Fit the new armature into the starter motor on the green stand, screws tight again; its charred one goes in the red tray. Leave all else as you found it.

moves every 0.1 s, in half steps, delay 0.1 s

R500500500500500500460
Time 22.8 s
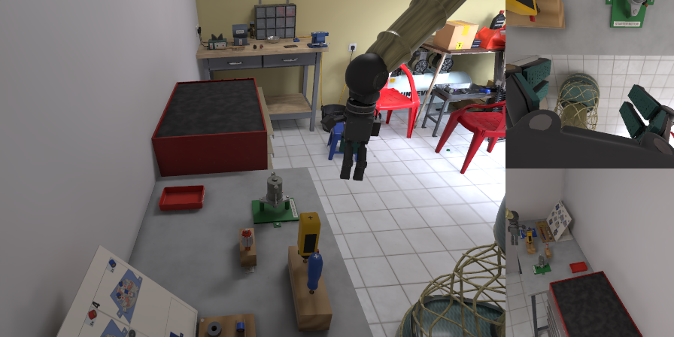C535 R561606406500600500521500598112e653481444

R497492493500500500460
R490482486500500500460
R478464472500500500471
R468448459
R470448461
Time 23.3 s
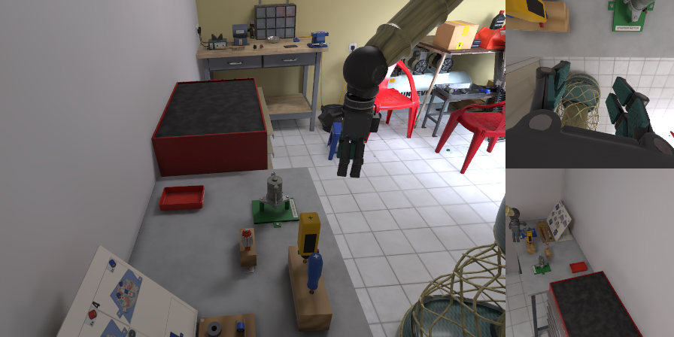C535 R556598401500600500521500598070e652481441

R478462470
R488480484
R495492495
hold
R500500500
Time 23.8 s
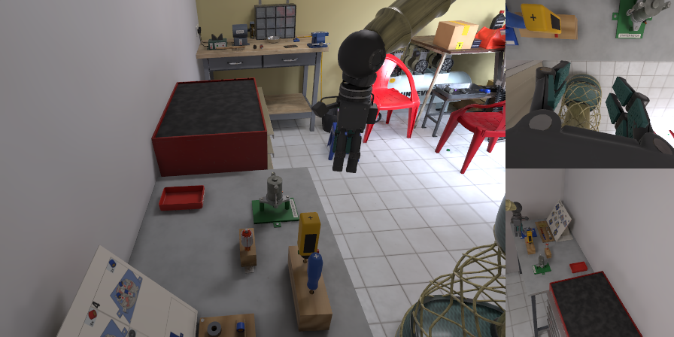C535 R553593397500600500521500598070e652482439

hold
R500500498
R499502494500498500500e493504505
R496504487500496498500e484508510
R493506479503492496500e474514512
R489508470503490496500e465520515
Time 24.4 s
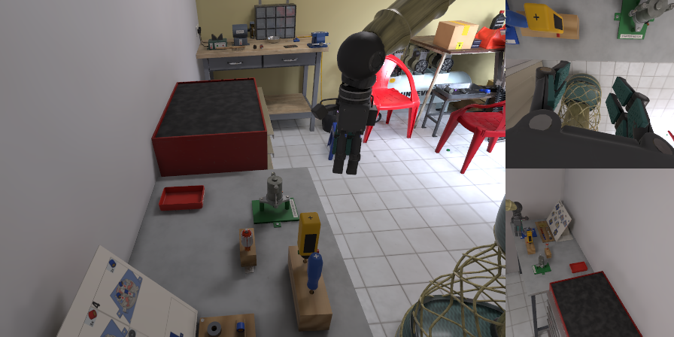C535 R552593395501600500519500598070e650483440

R487510464501490496500e459526518
R484510457501488496500e452530521
R483508455502486498500e446536524
R479506454500486498500e443542528
R475502456500486498500e441546527
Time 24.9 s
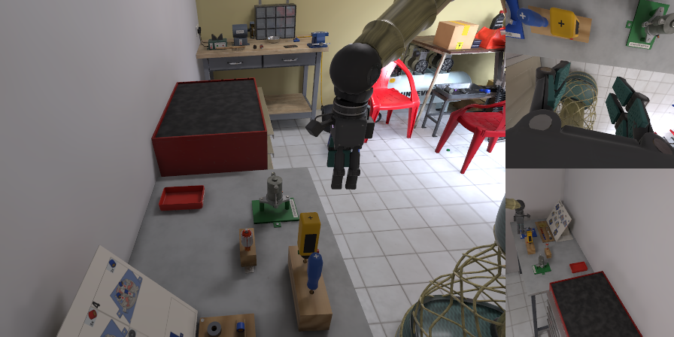C535 R548596382504600503506497600070e635493446

R472500459500488500500e441548527
R472498461498490502500e443552530
R469496467498492502500e447554530
R468492475497494504500e449552527
R469492479e456548525
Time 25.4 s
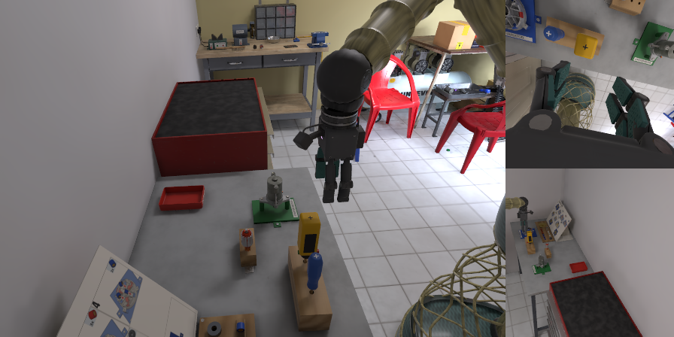C535 R539595373503600502497498600070e620507453

R470492483497498504500e460546522
R473494490e466542521
R477494494498500502500e473536518
R482496497498502502500e482526513
R488498498e489518508
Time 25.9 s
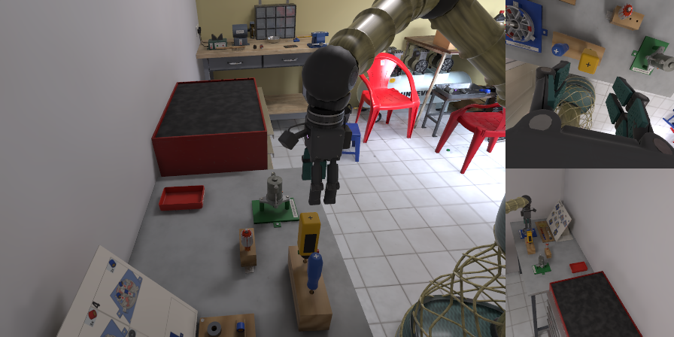C535 R532593370501600501496499600070e612516457

R494500497
R498498500
hold
hold
hold
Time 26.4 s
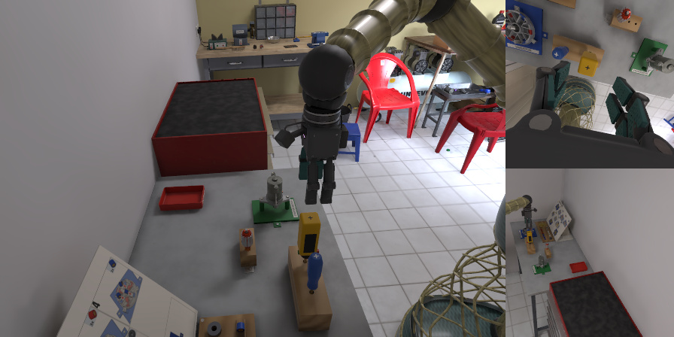C535 R531593370500600500497500600070e610518458

R498522498
R499550496500498502500
R497586493e478530501
R497612491e468544497
R497628493e466548495
